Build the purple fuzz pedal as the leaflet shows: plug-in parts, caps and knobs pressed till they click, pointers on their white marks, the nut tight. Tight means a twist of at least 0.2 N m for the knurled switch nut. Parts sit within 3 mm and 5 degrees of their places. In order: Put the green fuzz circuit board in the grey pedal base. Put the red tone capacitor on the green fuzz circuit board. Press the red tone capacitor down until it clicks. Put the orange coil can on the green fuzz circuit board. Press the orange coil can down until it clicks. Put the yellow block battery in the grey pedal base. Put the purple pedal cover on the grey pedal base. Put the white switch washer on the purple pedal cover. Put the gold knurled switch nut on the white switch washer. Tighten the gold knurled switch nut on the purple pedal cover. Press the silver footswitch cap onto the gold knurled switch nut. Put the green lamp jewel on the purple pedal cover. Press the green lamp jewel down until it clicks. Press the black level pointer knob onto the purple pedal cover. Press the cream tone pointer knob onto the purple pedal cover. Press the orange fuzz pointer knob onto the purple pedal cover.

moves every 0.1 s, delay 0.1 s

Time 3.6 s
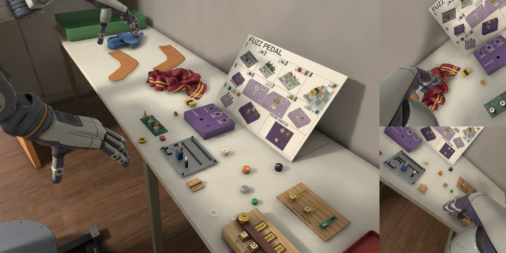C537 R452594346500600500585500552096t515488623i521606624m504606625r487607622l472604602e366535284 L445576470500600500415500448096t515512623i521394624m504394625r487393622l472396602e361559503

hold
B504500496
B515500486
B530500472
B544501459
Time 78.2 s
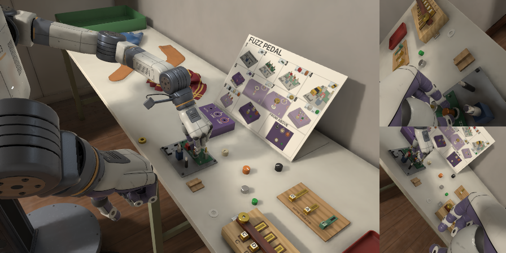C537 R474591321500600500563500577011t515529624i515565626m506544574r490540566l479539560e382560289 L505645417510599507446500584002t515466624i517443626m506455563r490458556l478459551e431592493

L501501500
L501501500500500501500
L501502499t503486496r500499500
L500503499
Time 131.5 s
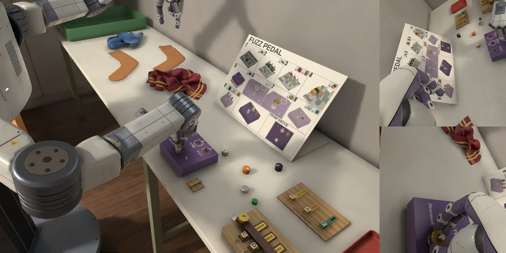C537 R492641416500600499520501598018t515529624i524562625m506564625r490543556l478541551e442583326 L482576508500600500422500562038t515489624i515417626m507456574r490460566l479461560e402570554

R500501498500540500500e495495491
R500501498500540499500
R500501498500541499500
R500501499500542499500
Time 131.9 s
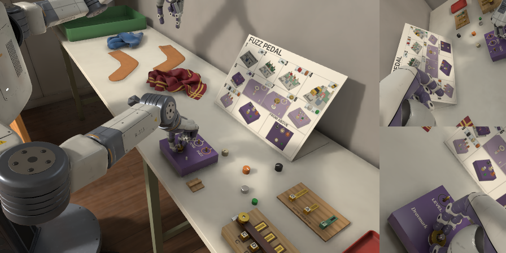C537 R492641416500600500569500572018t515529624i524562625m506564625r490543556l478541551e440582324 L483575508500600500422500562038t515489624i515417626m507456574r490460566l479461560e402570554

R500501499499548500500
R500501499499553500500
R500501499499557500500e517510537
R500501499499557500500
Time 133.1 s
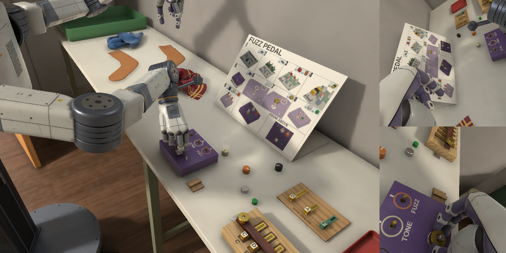C537 R492641416500600499515499401018t516528624i524561625m506563625r490543556l478541551e454579369 L483576508500600500422500562038t515489624i515417626m507456574r490460566l479461560e402569554

hold
hold
Rm500494498
R499501500500497500500t500507498i499497499m500497499
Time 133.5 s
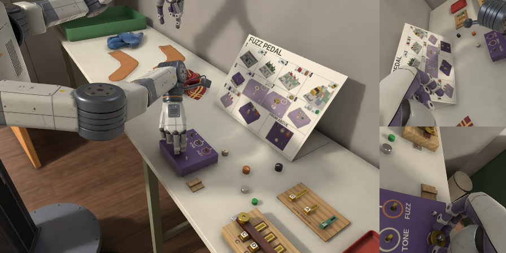C537 R492641416500600500507500400018t516528624i524561625m506563625r490543556l478541551e454579370 L483576508500600500422500562038t515489624i515417626m507456574r490460566l479461560e402569554

R499503500500493500500t500501500i500499500m500499500e501494498
R500503500501482500500t500498500i500502500m500502500e502486493
R500503500501465500500t500496500i500504500m500504500
R500501500500451500500e499481469
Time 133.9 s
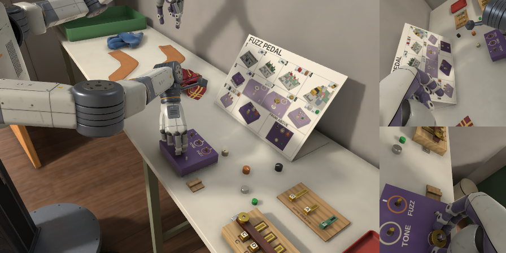C537 R492642416500600500531500405023t516526624i524564625m506565625r490543556l478541551e454575366 L482576508500600500422500562038t515489624i515417626m507456574r490460566l479461560e402570554

R500500499500445500500
R500499500500444500500t499501500i500502500m500502500r500499502l500499501
R500500500500444500500i500502500r500498506l501498505
R500500501501444500500r500499505l500499504
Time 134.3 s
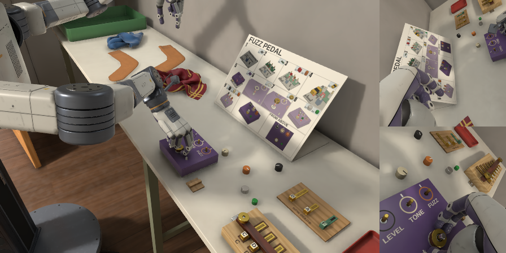C537 R492642416500600499589500454027t516525624i524567625m507568625r490541559l478540553e452569350 L482575508500600500422500562038t515489624i515417626m507456574r490460566l479461560e402570554

R500500500501445500500e485492453
R500499500501445500500r500500502l500500502
R500499499500444500500r500500502e483491461
R500499500501447500500r500500502
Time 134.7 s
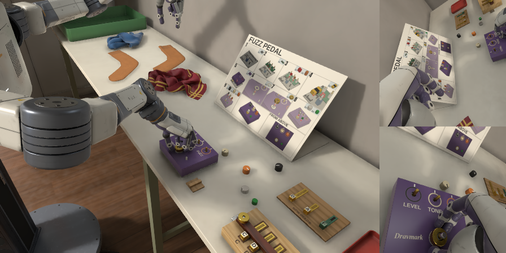C537 R492643416499600499596501529027t515525624i524567625m507568625r490541563l478540557e446566333 L482575508500600500422500562038t515489624i515417626m507456574r490460566l479461560e402569554

R501499500501456500500r500500502l501500502
R502500500501464500500e495487493
R502500500501467500500
R501499500501469500500r500499501l500499501
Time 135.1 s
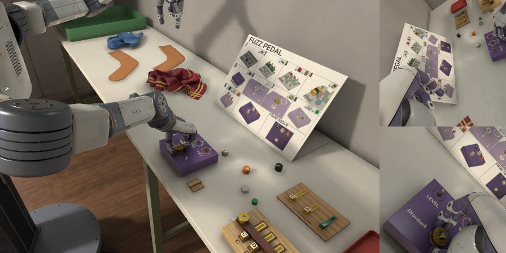C537 R492643416500600499566501575027t515525624i524567625m506568625r490541565l479540559e444561329 L482576508500600500422500562038t515489624i515417626m507456574r490460566l479461560e402570554

R501499500501470500500e498516494
R501500500500471500500r500499501
R501501499500469500500
R500500500501464500500
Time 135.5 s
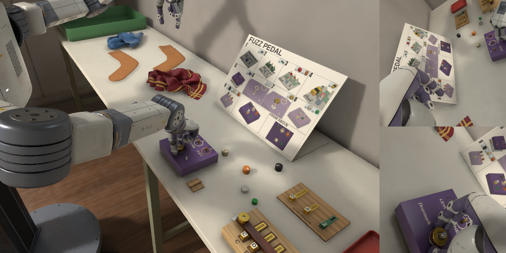C537 R492642416500600499535501594027t515525624i524567625m506568625r490540566l478539559e444566328 L482575508500600500422500562038t515489624i515417626m507456574r490460566l479461560e402570554

R499500501501460500500
R500500501500454500500
R500500500500448500500e517516540
R500500500500444500500
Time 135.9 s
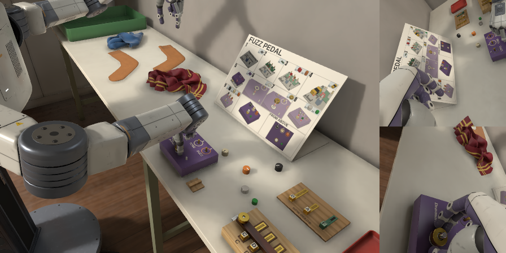C537 R492642416500600500469500595027t515525624i524567625m506568625r490540566l478539559e448579337 L482575508500600500422500562038t515489624i515417626m507456574r490460566l479461560e402570554

R500500501500443500500
R500501501499445500500e515501561
R500500501499444500500
R501500500499444499500
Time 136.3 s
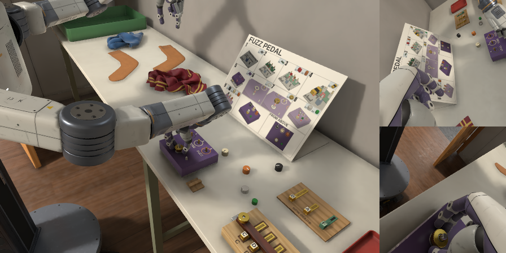C537 R492642416500600501411499545027t515525624i524567625m506568625r490540566l478539559e454580360 L483576508500600500422500562038t515489624i515417626m507456574r490460566l479461560e402570554

R500500500498444499500e502495556
R500500499498458499500
R501499500498478500500
hold
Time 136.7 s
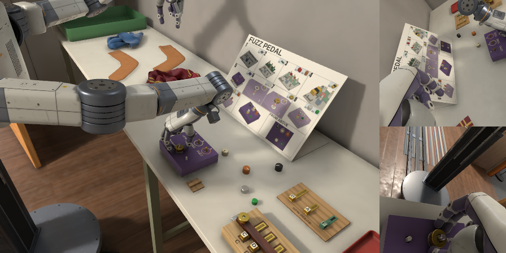C537 R492642416499600501401499489027t515525624i524567625m506568625r490540566l478539559e454579376 L482576508500600500422500562038t515489624i515417626m507456574r490460566l479461560e402569554

R501500499
hold
hold
R500500500500508499500t500505500i500496500m500495500
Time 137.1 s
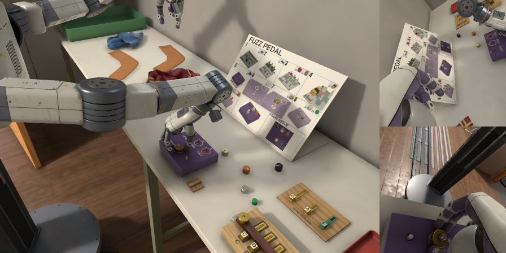C537 R492642416499600500401499489027t515525624i524567625m506568625r490540566l478539559e454579377 L482576508500600500422500562038t515489624i515417626m507456574r490460566l479461560e402569554

R500500500500518499500
R501501499500533500500t500502500i500495500m500495500e500501472
R501500499500546500500t500499500i500495500m500499500
R501500499500554500500t500503499i499500500
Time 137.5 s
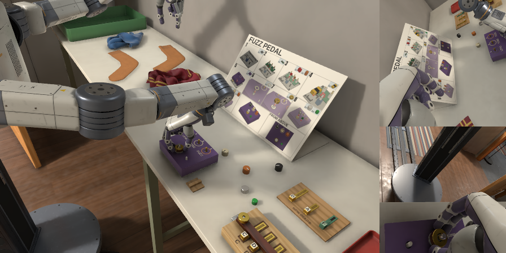C537 R492642416500600499404500529022t515527625i524563626m507564626r490540566l478539559e454579366 L483576508500600500422500562038t515489624i515417626m507456574r490460566l479461560e402569554

R500500499501556500500t501508498i499498499m500496498r500500499l501501499e491500436
R500500499501556500500t501513497i499496498m499494497r500500497l501500497
R500499499501555500500t502513497i499494498m499493497l501500497
R501499500501556499500m499492497r500500497l501500497e483492448
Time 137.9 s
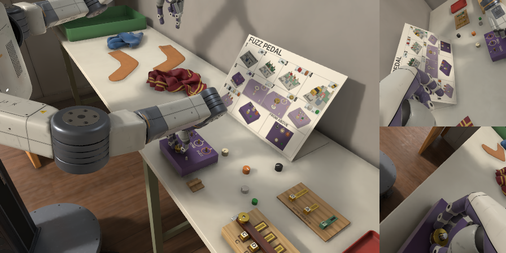C537 R492642416500600499452501587019t515530624i524563625m506565625r490540563l479539557e450579342 L483576508500600500422500562038t515489624i515417626m507456574r490460566l479461560e402570554

R501499500501554499500t501511497r500500497l501501497
R501499500501549499500e486476467
R501499500501542499500r500500497l500500498
R501499500500538499500r500501497l500500498e494467489
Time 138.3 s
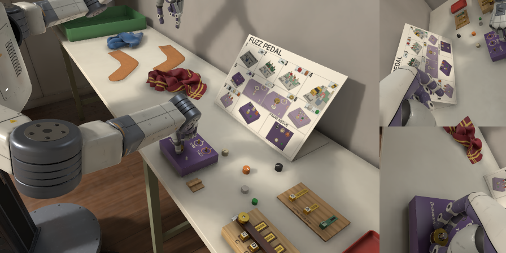C537 R492643416500600499517501599018t516530624i524563625m506564625r490540560l479540554e444571329 L482575508500600500422500562038t515489624i515417626m507456574r490460566l479461560e402570554

R501499500501533499500e497466497
R501499500501529500500e501464507
R501499499500527500500t500511497r500501498l500501499
R501499499500527500500
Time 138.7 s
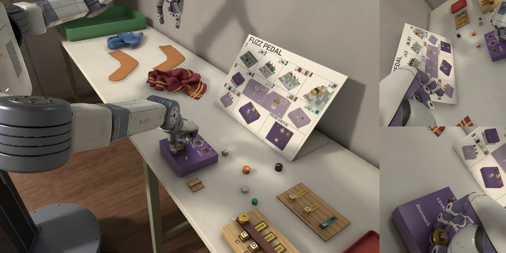C537 R492642416500600499557501582019t516530624i524563625m506564625r490541558l479540552e444558331 L482575508500600500422500562038t515489624i515417626m507456574r490460566l479461560e402569554

R500500499500530500500t499511497l500501499
R501500499500535500500t499510498m500494498r499501499l500501499
R501499499500538500500t499508498i499496499
R501499499500544500500t499509498i499495499r500502499e509508517
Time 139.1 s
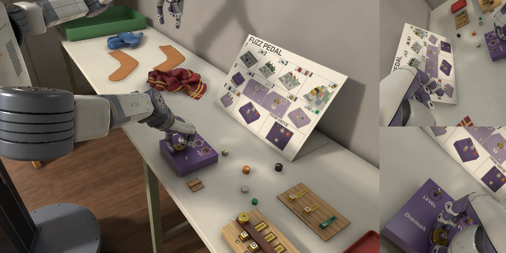C537 R492642416499600500587501549019t515530624i524563625m506564625r490542556l478542551e445560332 L482576508500600500422500562038t515489624i515417626m507456574r490460566l479461560e402569554

R501499499500550500500t499511497m500493497
R501500500500554499500t499507498i499496499m500494498
R501500499499556499500t499509498e515507541
R500499499499556500500t500511497i499496499m500494498
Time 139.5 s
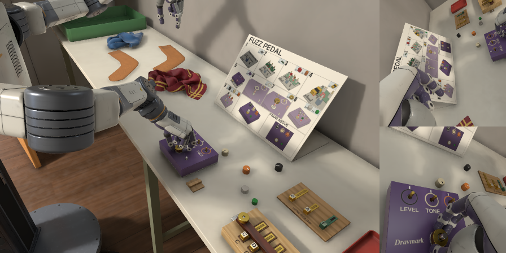C537 R492642416500600501598500479019t514529624i523562625m506564625r490543556l478542551e451563345 L482576508500600500422500562038t515489624i515417626m507456574r490460566l479461560e402570554

R500499499499555500500t500512497e511511544
R500500499499555500500t500509498i500497499m500495498
R499500499499555500500e505515540
R499500499500554501500
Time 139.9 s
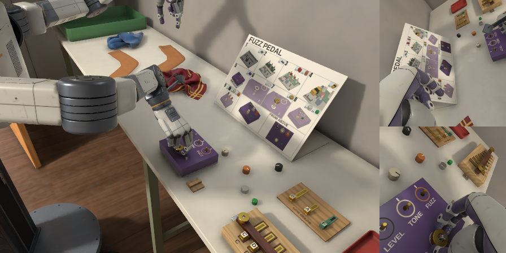C537 R492642416500600500555500417019t514529625i524562625m507564625r490543556l478542551e454569362 L483576508500600500422500562038t515489624i515417626m507456574r490460566l479461560e402570554

R499500499500552501500t501511497m499494498
R499500500499535500500t501512497i499496499e500510522
R499499500499515500500t501513496m499493497
hold
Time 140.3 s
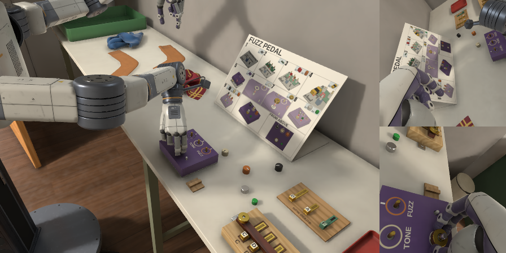C537 R492642416500600500508500400019t514529624i524562625m506564626r490543556l478542551e455573371 L483576508500600500422500562038t515489624i515417626m507456574r490460566l479461560e402570554

hold
hold
R499499499500496500500t500507498i499497499m500496498
R499500500500489500500t500501500i500499500m500499500
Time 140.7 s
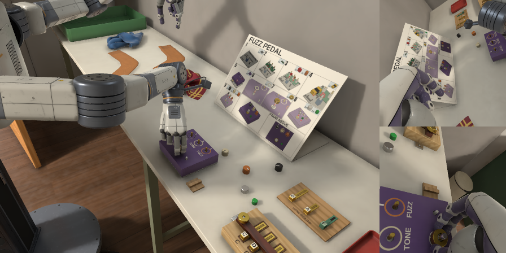C537 R492642416500600500509500400019t515529624i524562625m506564625r490543556l478542551e455573371 L483576508500600500422500562038t515489624i515417626m507456574r490460566l479461560e402570554

R499500500500472500500t500498500i500502500m500502500
R499499500500455500500t499497500i500504500m500504500
R500499499500445500500t499497500e498482465
R500500499501443500500
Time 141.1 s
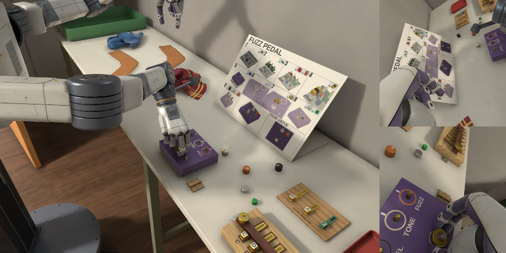C537 R492642416500600499558500418026t515526624i524566625m506567625r490543556l478542551e454569362 L482575508500600500422500562038t515489624i515417626m507456574r490460566l479461560e402569554

R500500500501443500500i500502500r500498504l500499503e492480456
R499501500500445500500t500501500
R500499500500444500500r500497504l501498504
R500499500501443500500r500498503l501498503e484491453
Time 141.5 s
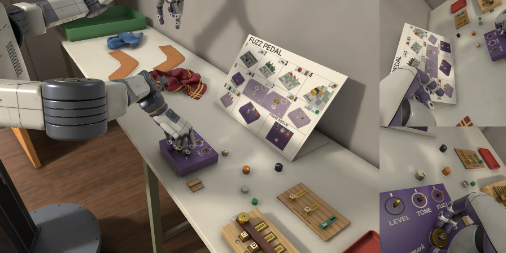C537 R492642416499600499598500483027t515526624i524568625m506568625r490541560l478540554e451563345 L483576508500600500422500562038t515489624i515417626m507456574r490460566l479461560e402570554

R500499499501444500500r500499503l501499503
R500500500501446500500e486489470
R500500500501454500500r500500502l500500502e490484483
R501500500501465500500r500500502l500500502
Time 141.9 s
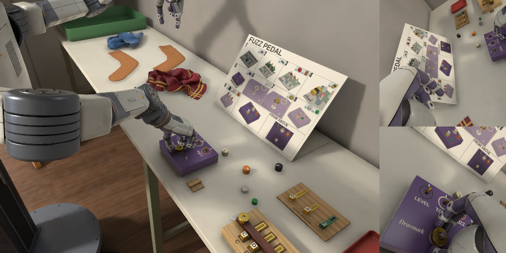C537 R492642416499600499585501553026t515526624i524568625m506568625r490540563l479539557e445558333 L482575508500600500422500562038t515489624i515417626m507456574r490460566l479461560e402569554

R501500500501471500500r500500502e497484500
R501499500501473500500l500500502
R501499500501473500500r500500502l500500501e499503497
R501500500500475500500e498524488
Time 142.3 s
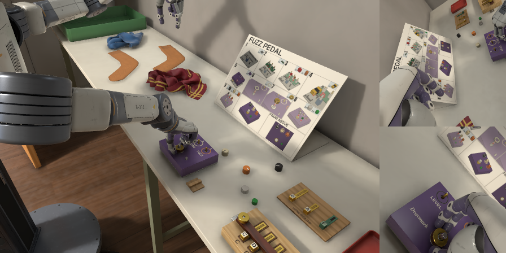C537 R492642416500600499558501581026t515526624i524568625m506568625r490540565l479539559e444554333 L482576508500600500422500562038t515489624i515417626m507456574r490460566l479461560e402570554

R500501499500475500500e498536486
R500500499500475500500
R500500500500471500500
R500500501500464500500
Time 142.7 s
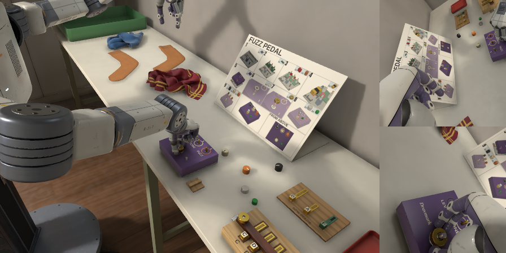C537 R492642416500600499531501595026t515526624i524568625m506568625r490540566l479539559e444564329 L483575508500600500422500562038t515489624i515417626m507456574r490460566l479461560e402570554

R500500501501458500500
R501500500501453500500e513522529
R500501500500448500500
R500500501500445500500
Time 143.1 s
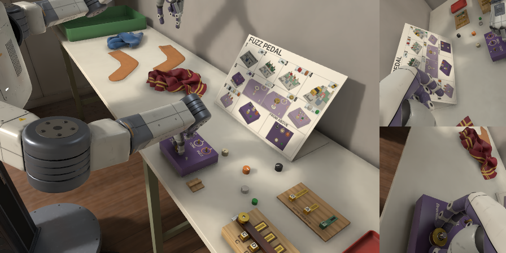C537 R492642416500600500463500593026t515526624i524568625m506568625r490540566l479539559e448577339 L483575508500600500422500562038t515489624i515417626m507456574r490460566l479461560e402569554

R499501501500443500500e517505558
R500500501499444500500
R501500500499444499500
R501500500499444499500
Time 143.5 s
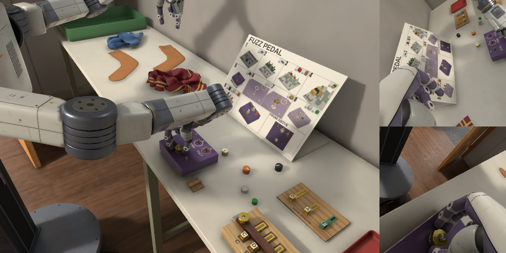C537 R492642416500600501408499540027t515526624i524568625m506568625r490540566l479539559e454579362 L483576508500600500422500562038t515489624i515417626m507456574r490460566l479461560e402570554

R500500500499446499500e501495552
R500500500498463499500
hold
hold
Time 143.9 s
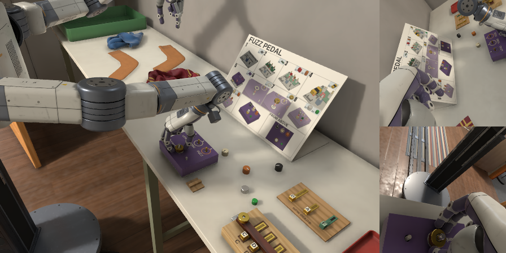C537 R492642416500600501401500490027t515526625i524568625m506568625r490540566l479539559e454578375 L482576508500600500422500562038t515489624i515417626m507456574r490460566l479461560e402570554

hold
R501499499499500500500t501500500
hold
R500500500
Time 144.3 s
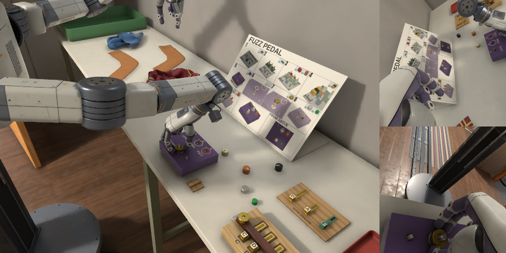C537 R492642416500600500401500489027t515526624i524568625m506568625r490540566l479539559e454578376 L482576508500600500422500562038t515489624i515417626m507456574r490460566l479461560e402570554

R500501500500503500500t500505500i500496500m500495500
R500500500500510500500
R500500500500523500500t500505500i500495500m500495500
R500500500500539499500t500500499i500495500m500500499e501501464
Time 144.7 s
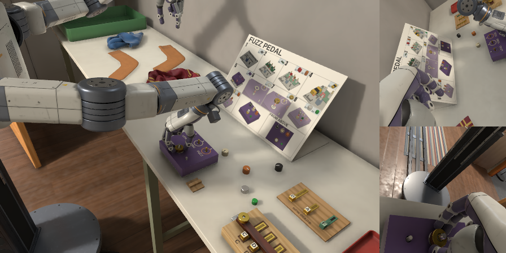C537 R492642416500600500400500504021t515528625i524564625m506564626r490540566l479539559e454579373 L483576508500600500422500562038t515489624i515417626m507456574r490460566l479461560e402570554

R500500499500550500500t501504499i500499500m500498499
R500500499500555500500t502509498i499497499m500497499r500501498l500500499e493500439
R500500499501549500500t502514496i499496498m500494498r500500497l501500497
R500499499501536500500t503515496i499494498m500494498
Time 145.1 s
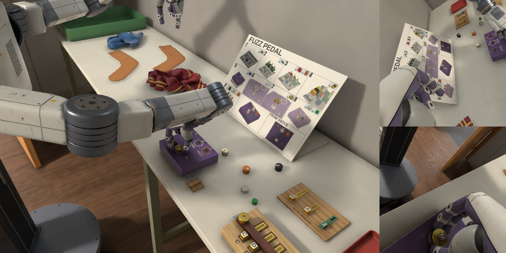C537 R492642416500600499426501567019t514529624i524564625m506563625r490540564l479539558e452579353 L483576508500600500422500562038t515489624i515417626m507456574r490460566l479461560e402570554

R499499500501524500500r500500497l501501497e493497472
R499499500501519500500r500500497
R499499500501518500500t504513497l500500498
R499499500500518500500r500500497l500500498
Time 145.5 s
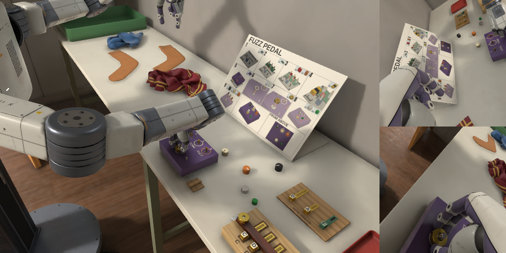C537 R492642416500600500450500586019t514530624i524563625m506563625r491540561l479540555e450578343 L483576508500600500422500562038t515489624i515417626m507456574r490460566l479461560e402570554

R500499500500524500500
R500500500500538499500r499500497l500501498e488488468
R499500500500547499500
R499499500501545500500e489474474
